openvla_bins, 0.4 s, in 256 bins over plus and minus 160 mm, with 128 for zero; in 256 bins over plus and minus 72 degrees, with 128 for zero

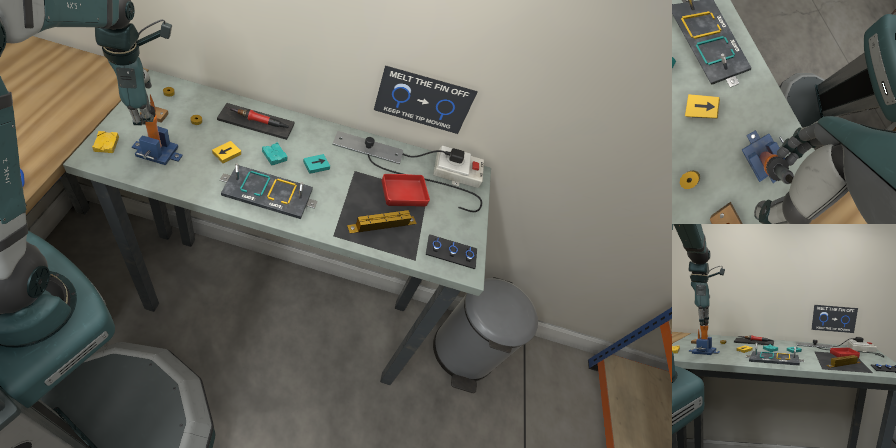R -426 -278 1025, -15 -1 99, -4 100 0, 57, tips 16 11 124, 24 83 125, 7 84 126. Base. Camera 860, 14 -60 -79

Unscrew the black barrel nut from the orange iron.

128 128 129 127 129 129 126 128 132 128 128 127 128 128 127 127 128 128 128
